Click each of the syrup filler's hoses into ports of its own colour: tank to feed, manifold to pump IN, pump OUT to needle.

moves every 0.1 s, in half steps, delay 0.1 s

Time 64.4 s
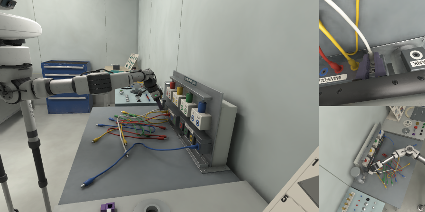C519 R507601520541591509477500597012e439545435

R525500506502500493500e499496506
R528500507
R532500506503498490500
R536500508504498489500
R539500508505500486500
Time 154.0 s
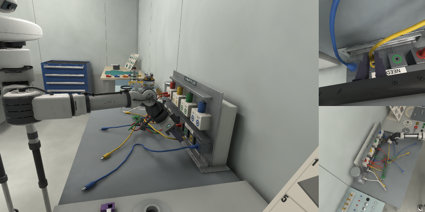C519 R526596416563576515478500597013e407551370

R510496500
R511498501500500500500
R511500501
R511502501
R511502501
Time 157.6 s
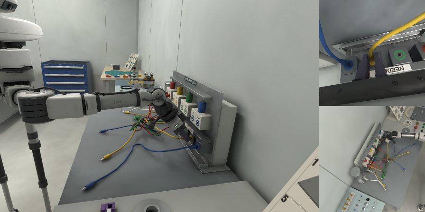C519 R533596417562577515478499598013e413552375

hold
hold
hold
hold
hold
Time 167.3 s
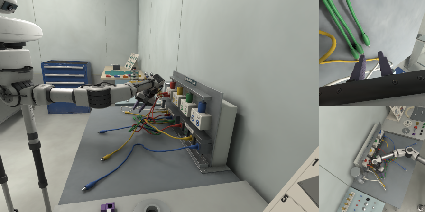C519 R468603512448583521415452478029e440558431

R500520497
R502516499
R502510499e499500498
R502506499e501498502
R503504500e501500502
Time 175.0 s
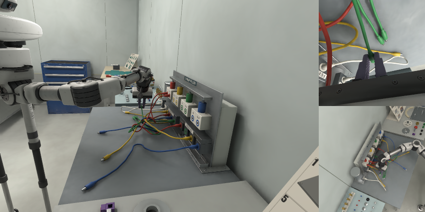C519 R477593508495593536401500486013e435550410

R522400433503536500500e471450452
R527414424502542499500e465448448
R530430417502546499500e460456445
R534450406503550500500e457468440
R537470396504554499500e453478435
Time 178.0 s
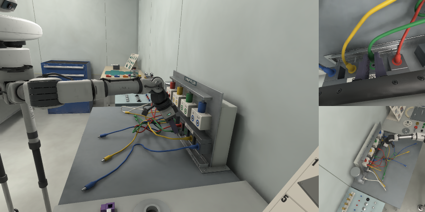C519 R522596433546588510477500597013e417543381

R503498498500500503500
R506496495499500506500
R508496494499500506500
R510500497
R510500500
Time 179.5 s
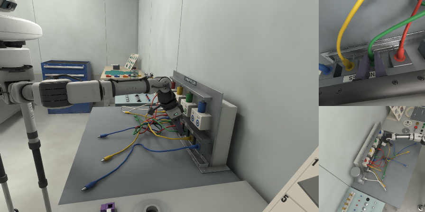C519 R528596433543590510477500597013e422545387

R518496504501500494500
R521496504
R525496503501500492500e506498508
R529496505503500490500e506500508
R528496507501500489500e504502505
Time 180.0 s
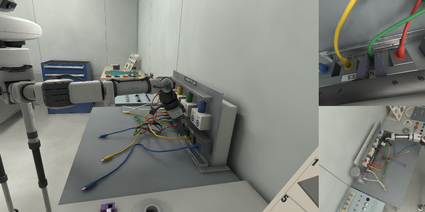C519 R530596433543590510478500597013e423545388

R530496507503500488500e504504505
R535496506502498486500
R503504500498500501500
hold
hold
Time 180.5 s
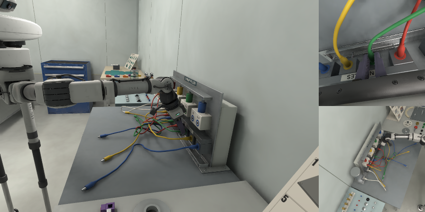C519 R530596433543590509478500597013e423545389

hold
hold
hold
R501504502500500503500
R497504500499500506500
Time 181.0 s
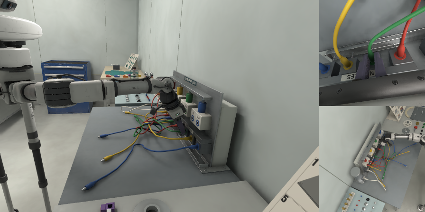C519 R530596433543590509478501598013e423545389

hold
R496504501499500506500
hold
hold
R500500500500500500500
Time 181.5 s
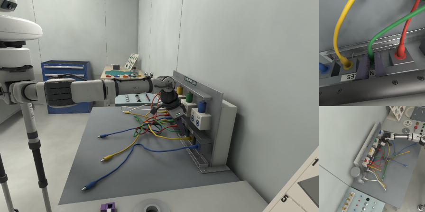C519 R530596433541591509478500598013e424545390

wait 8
R500500500500500500512
hold
hold
hold
hold
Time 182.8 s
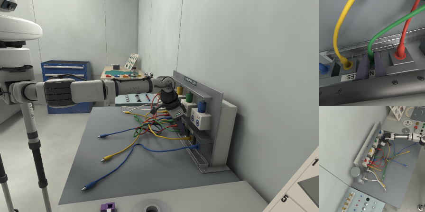C519 R530596433542591509478500598013e424545389

hold
R497500500
R493498498500500503500
R486492495
R478482494
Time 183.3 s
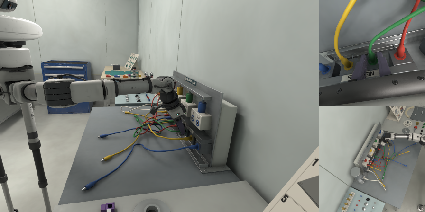C519 R529596433541591509478500598025e423544389

R468470494
R457456490
R447446490498498501500
R437438487e456456466
R434436495501494502500e454456467
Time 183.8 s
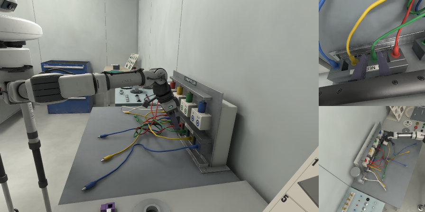C519 R520587431541591509478500598025e417539383

R430440511501486502500e457464470
R432448532500476503500e469476479
R436460554500464503500e481486489
R440470576501452504500e496498498
R441484598501440504500e514510509
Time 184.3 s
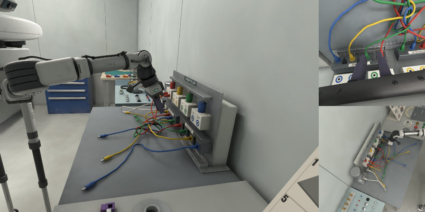C519 R503572436538591515462500593025e408531376

R444492614500434503500e529514521
R445496623500430503500e540518532
R445496623498428504500e547520542
R445498623498428504500e552518551
R446502620500430503500e552518558
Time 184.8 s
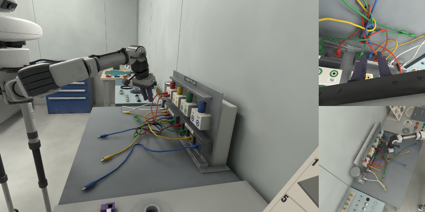C519 R488569465522592532418500557025e415534382

R448512616500432503500e551520564
R451526610500436503500e550528565
R455540602498440501500e547530568
R459558592498446501500e541536564
R464574581500454500500e535544556
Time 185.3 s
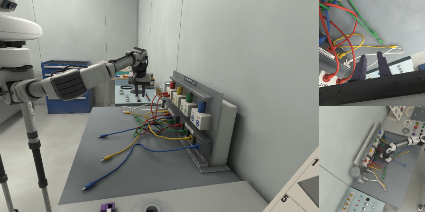C519 R475574494499593537400499501025e428540399

R469584569500460500500e529548548
R474586555500468500500e522548539
R482578542500476500500e516542531
R487564530500482500500e512536526
R492548519500488500500e507522515
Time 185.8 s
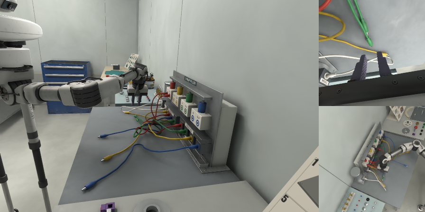C519 R467594511487593534405499467025e435551411

R496530511500494500500e503516508
R498516504e500506500
Re500500500
hold
hold
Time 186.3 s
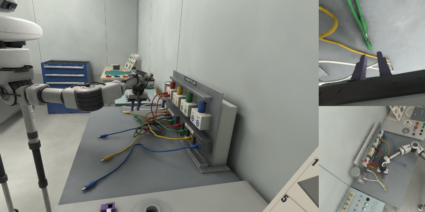C519 R466602514485593533408499462025e436555413

hold
R502508499500498500500
R502518499
R502532499499496498500
R502540499499496498500
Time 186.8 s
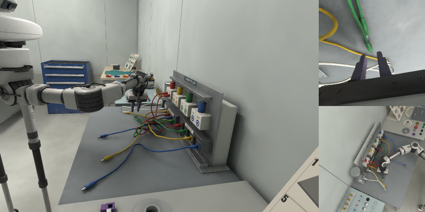C519 R466604514485593533408499461025e436556413

R502540499500496500500
R503534500
R502524499
R500516500
hold
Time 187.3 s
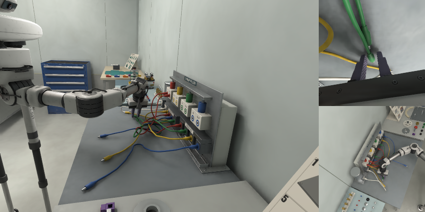C519 R466613513484593532409499459025e436561413

hold
R500500500502500499475
hold
R500500500500500500500
hold
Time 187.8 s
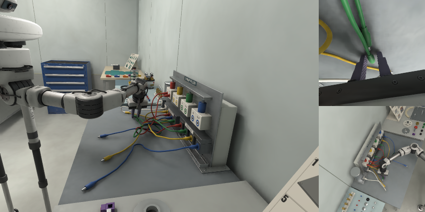C519 R466613514485593533409500459025e436562413

hold
hold
hold
hold
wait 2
R500494500
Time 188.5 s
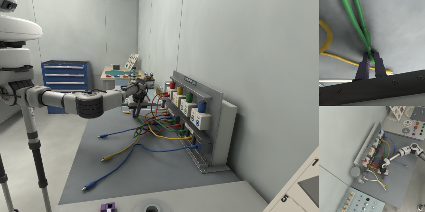C519 R466613514485593533409500459013e436562413

R500486500
R500472497500502500500e502480499
R504460495500504500500
R510440487500508500500
R514426479503514500500e493464480
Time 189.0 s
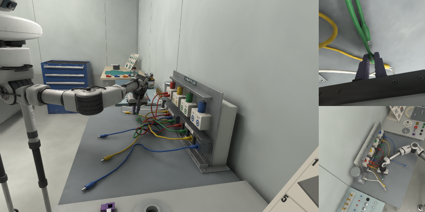C519 R467607513485593533408500461013e436559413

R521410469503522500500e488450474
R525400461503528500500e484450469
R534398449504534502500e479452463
R541400441506538501500e476452458
R545414433506544501500e471460452
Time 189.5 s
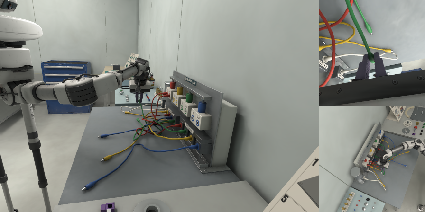C519 R474583503493592538401500483013e433547406

R548428428506550501500e468464452
R552448423507554500500e465470448
R556464419506556498500e463478448
R559480412506558495500e463484448
R562490410506560495500e461488449
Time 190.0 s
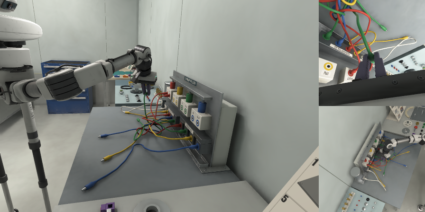C519 R487568483513590543404499529013e424539393

R562498407506562495500e462488454
R562502407506562495500e465488461
R562502407505562494500e468486469
R563500409504562492500e472482476
R562502413504560492500e478480484
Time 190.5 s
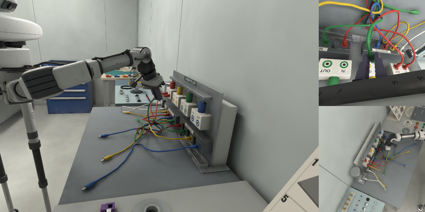C519 R504567459538586534434500575013e415536382

R558504418502556493500
R549510430501548494500
R545514443501538494500
R535518460501526494500
R529522475500518497500
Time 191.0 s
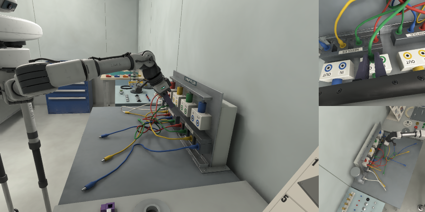C519 R517570441553583516472500596013e412533380

R520522490
R513520497
R506514501
R503508500
R503504500e500494503
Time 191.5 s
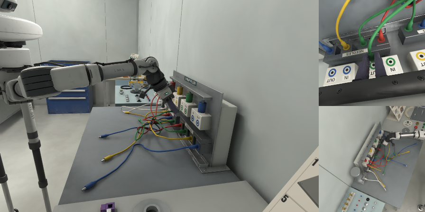C519 R521575439555583513477500597013e414535381

Re500492503
hold
hold
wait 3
R503498498
R505496496498500501500
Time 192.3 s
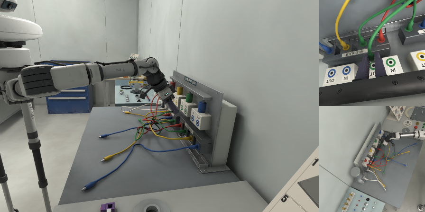C519 R521575439555583513477500597013e414534381

R506494495
R508494497
R507496500
R510500503
R511500501
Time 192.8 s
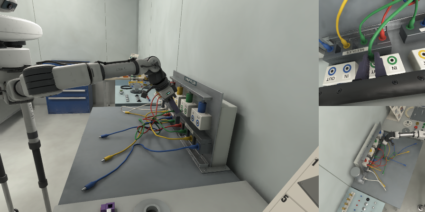C519 R523574438554583513477500597013e415534382

R511500501
R510502500
R511502501
R511502501
R511502504
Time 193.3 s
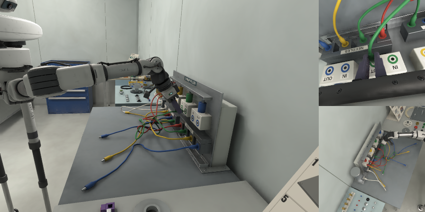C519 R525575439554583513477500597013e417535384

R511500501500500497500
R514500502
R517498502500500497500
R517498502500500497500
R521498504501500494500
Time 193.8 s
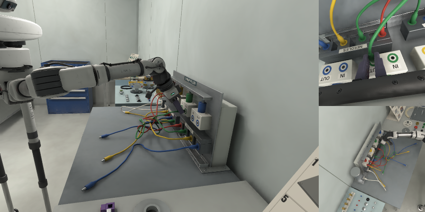C519 R527575439554583513477500597013e419536386

R524498505
R525498506501500492500
R524498505
R529498505503500490500
R533498507501500489500
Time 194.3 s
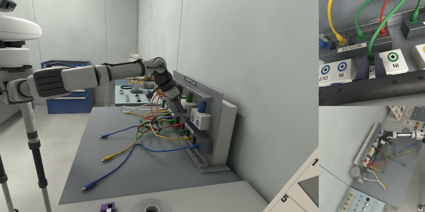C519 R528575439554583513477500597013e420537387

R503504500500500500500
hold
hold
hold
hold
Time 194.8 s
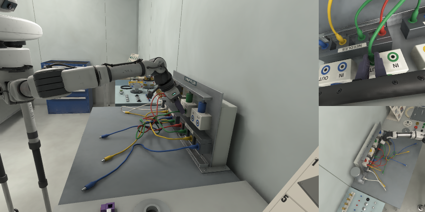C519 R528575439554583513478500597013e420537387

hold
R501504502498498504500
R498504501498498507500
R498504501498500507500
hold
hold
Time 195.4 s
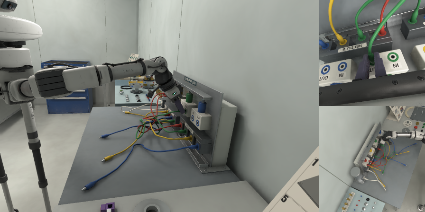C519 R528575439553584512478500597013e420537387

R498504501500498503512
hold
hold
hold
hold
